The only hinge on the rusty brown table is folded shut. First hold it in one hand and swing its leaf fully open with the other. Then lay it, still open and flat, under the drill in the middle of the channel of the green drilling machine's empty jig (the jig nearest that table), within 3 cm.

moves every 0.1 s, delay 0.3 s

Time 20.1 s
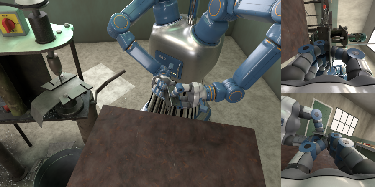C545 R526644399495461408405474516000t500490615i515507619m485508619e476619483 L533640386401507492493400500000t500515607i515497610m485497609e623571412

L500498500501500493500t500494497i500508492m500508493
L500497501502500486500t500496498i500507493m500507494
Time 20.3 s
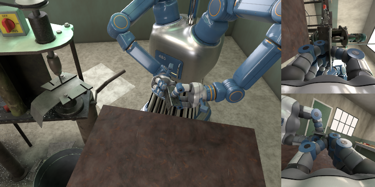C545 R526644399495461408405474516000t500489615i515507619m484507619e476619483 L534640386401507492493400500000t500515607i515497610m485497609e623571412

L500496501502500479500i500507494m500506494
L499496501502501474500t500497499m500506495
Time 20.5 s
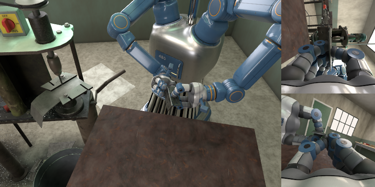C545 R526644399495461408405474516000t500489615i515507619m484506619e476619483 L534640386401507492493400500000t500515607i515497610m485497609e623571412

L499496501502501472500i500506494
L498496501502500471500t500498499i500506495m500506495
